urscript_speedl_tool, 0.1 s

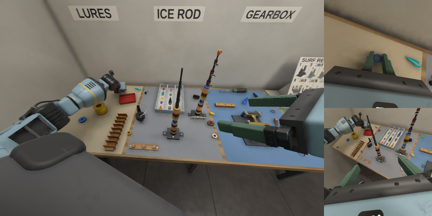R 169 172 153, -44 63 64, 82 0 57, 110. L -301 487 667, -4 73 68, 100 0 7, 24. Base. Head 26 46. Camera 505, 0 72 70, 100 0 0

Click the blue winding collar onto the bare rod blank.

speedl(in_tool([0.000, 0.000, 0.000, 0.00, 0.00, 0.00]), a=5) # right
rq_move(1) # right
speedl(in_tool([0.048, 0.000, -0.051, 0.00, 0.00, 0.00]), a=5) # left
rq_move(223) # left
set_base([0.000, 0.000, 0.00])
set_head([0.00, 0.00])
